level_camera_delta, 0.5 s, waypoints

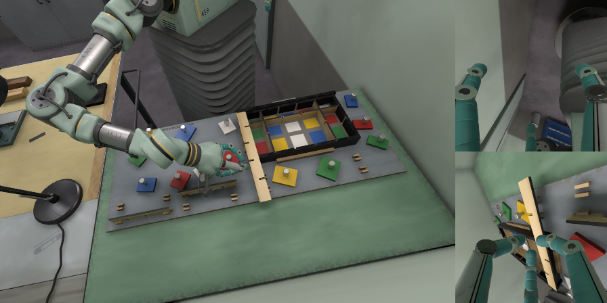R -21 557 291, 73 67 13, -59 52 62, 20, tips 0 -19 146, 15 9 146, -15 9 146. L 139 326 816, 16 92 37, -56 39 -73, 142, tips 0 82 147, 71 -41 147, -71 -41 147. Base. Camera 679, -9 85 52, 99 11 0

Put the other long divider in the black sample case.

R500537500449460465504t500500501i503501501m497501501 L500500500 B500500500
